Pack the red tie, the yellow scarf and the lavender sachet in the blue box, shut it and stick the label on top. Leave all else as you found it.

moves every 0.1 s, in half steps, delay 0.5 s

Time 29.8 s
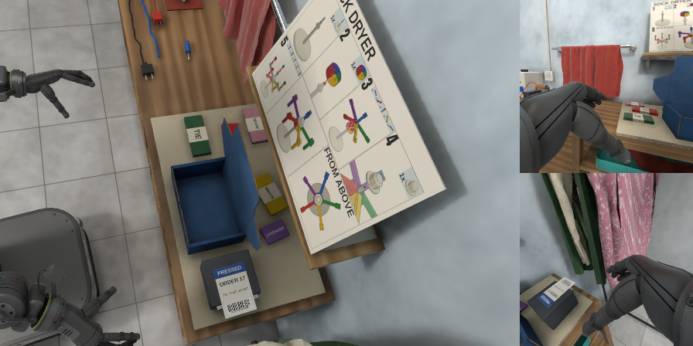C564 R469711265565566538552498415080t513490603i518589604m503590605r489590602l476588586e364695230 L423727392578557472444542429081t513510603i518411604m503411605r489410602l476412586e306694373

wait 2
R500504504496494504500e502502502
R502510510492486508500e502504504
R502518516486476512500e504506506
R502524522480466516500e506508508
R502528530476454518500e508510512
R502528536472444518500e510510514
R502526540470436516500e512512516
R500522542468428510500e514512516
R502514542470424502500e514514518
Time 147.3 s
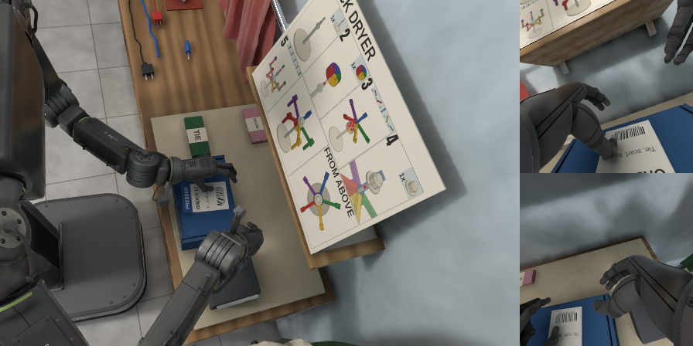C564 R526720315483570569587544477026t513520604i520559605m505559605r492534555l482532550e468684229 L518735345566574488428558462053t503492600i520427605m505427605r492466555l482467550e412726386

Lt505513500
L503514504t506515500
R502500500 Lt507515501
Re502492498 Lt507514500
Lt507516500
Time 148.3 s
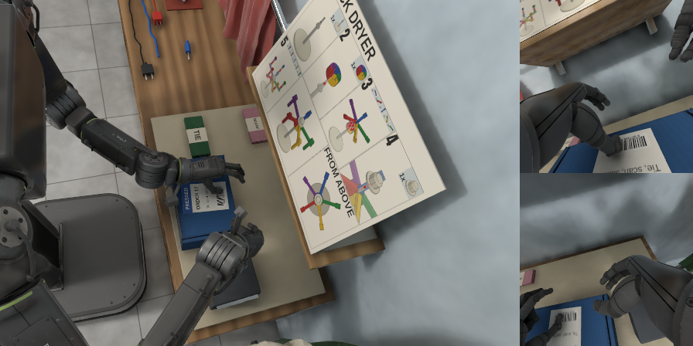C564 R526720315483570569587544477026t513520604i520559605m505559605r492534555l482532550e468683228 L521735345567574488428559462052t512491601i520427605m505427605r492466555l482467550e414725386

R465456507491486479500t500486500i500514500m500514500 L507510452t502515500
R453440509488480473500t500483500i500516500m500517500 L485510450t501514499
R449434509488478469500t500486500i500513500m500513500 L458510462t500516499
R447432510488478469500 L436508475t499515499
R449436511490480471500 L425506485t497516500
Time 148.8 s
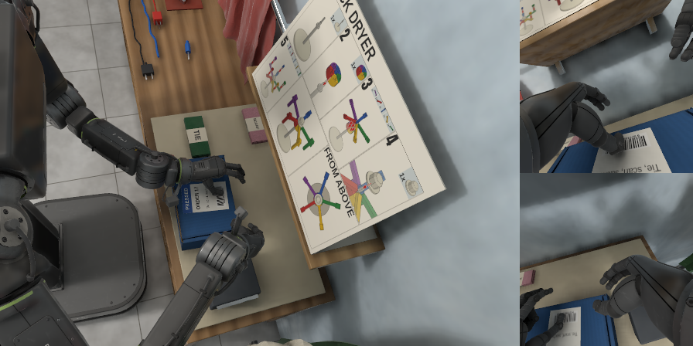C564 R526719315483570569587543478030t513518604i520561605m505561605r492534555l482532550e468683228 L521735345567573488428559462052t516491602i520427605m505427605r492466555l482467550e414725385

R465456509493486481500 L419506487t496514500
R480478505497492490500 L422506493t495513499
R494494503 L439508513t494513499e453500527
L457506539t492512499
L472506561t491512499
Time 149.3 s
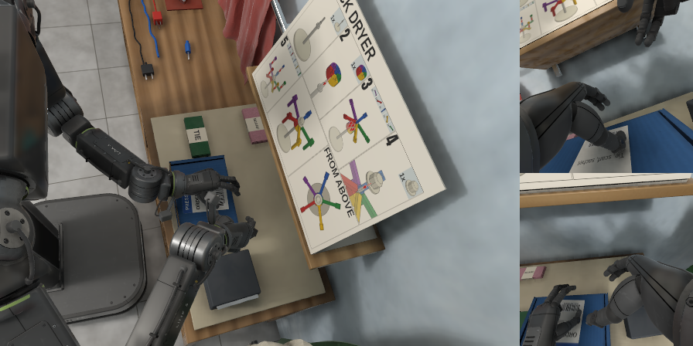C564 R516707316490579560597521488068t513499604i520580605m505580605r492534555l482532550e466677223 L515736336567573488429559462052t519492602i520427605m505427605r492466555l482467550e409726381

R498500502 L486506571
L513506561t489510499
L541506545
L563508531t486507499
L576510525t484504500e561502505
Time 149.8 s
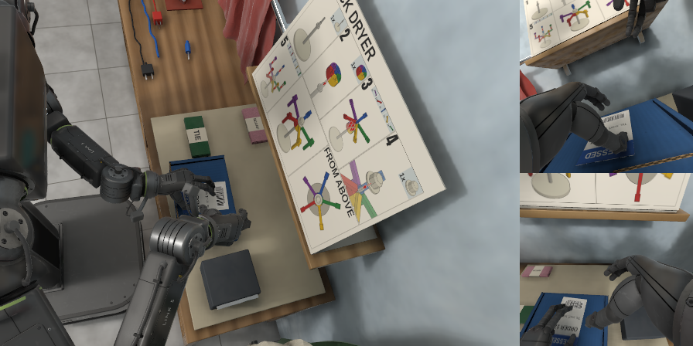C564 R513703316492581558599515493069t513498604i520580605m505580605r492534555l482532550e466676223 L501736338567573487429559462054t520494602i520427605m505427605r492466555l482467550e398726387

L584514524t484499501e567502504
L582510524t478496500
L565490519t481498500
L541468516t480501499
L495448519t482501498e510496529
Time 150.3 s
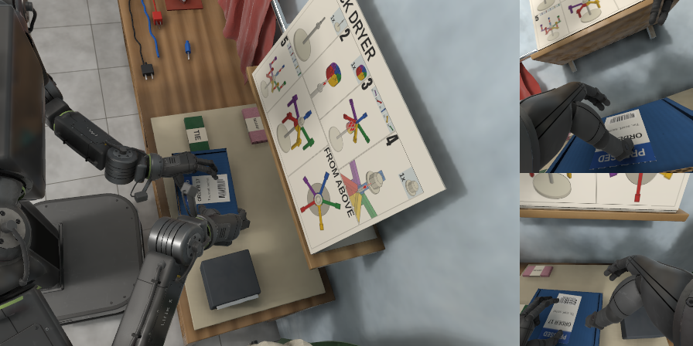C564 R512702316492581558599515493069t513498604i520580605m505580605r492534555l482532550e466676223 L508735347566573486428558461066t524505600i520427605m505427605r492466555l482467550e403726392

L449434526t496497501e487494552
L421430528t509494503e463494552
L413432529t513494504e444496532
L413434529t510495502
L419440528t504498501
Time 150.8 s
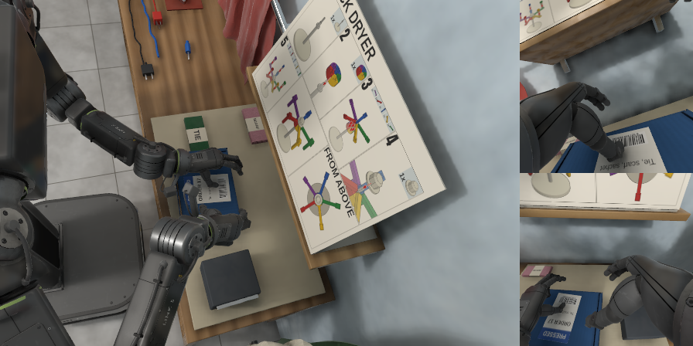C564 R514703316492581558599515493069t513498604i520580605m505580605r492534555l482532550e466676223 L520731351566574488428558462061t501501601i520427605m505427605r492466555l482467550e414726393

L444458520
hold
L491494505
hold
hold
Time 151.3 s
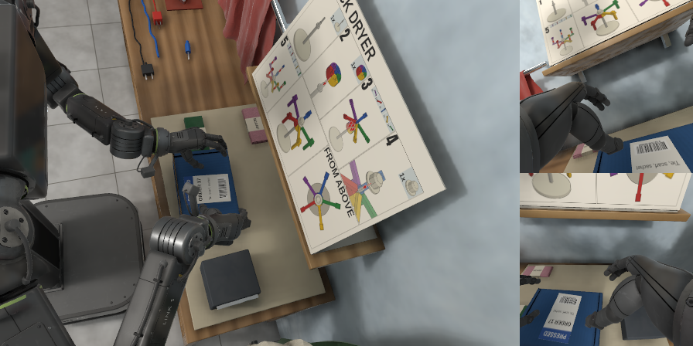C564 R513703316492581558599515493069t513498604i520580605m505580605r492534555l482532550e466676223 L502716357567573488429559462055t512494604i520427605m505427605r492466555l482467550e403725401

hold
hold
R496498503
R494496503
hold
R496498501
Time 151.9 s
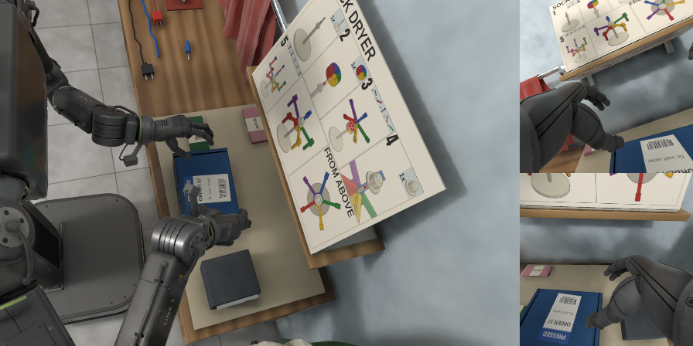C564 R513703316492581558599515493069t513498604i520580605m505580605r492534555l482532550e466676223 L499713358567573488429559462055t512494604i520427605m505427605r492466555l482467550e400724402

hold
hold
hold
hold
hold
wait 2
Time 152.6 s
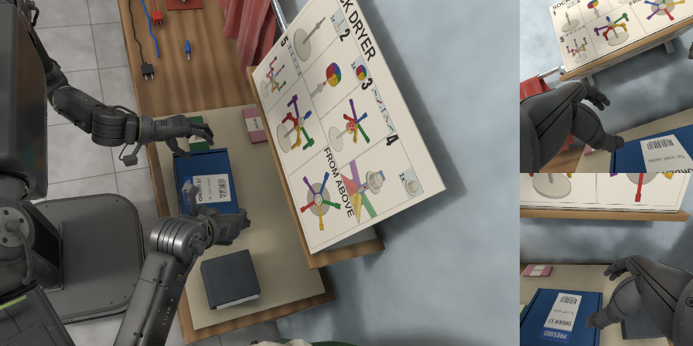C564 R513702316492581558599515493069t513498604i520580605m505580605r492534555l482532550e466676223 L499713358567573488429559462055t512494604i520427605m505427605r492466555l482467550e400724402

hold
hold
hold
hold
hold
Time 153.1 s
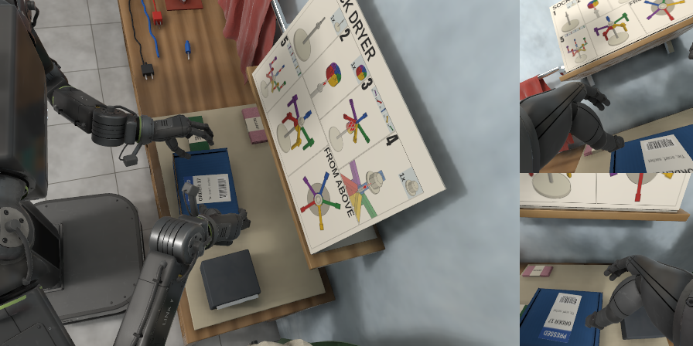C564 R513702316492581558599515493069t513498604i520580605m505580605r492534555l482532550e466676223 L499713358567573488429559462055t512494604i520427605m505427605r492466555l482467550e400724402

done
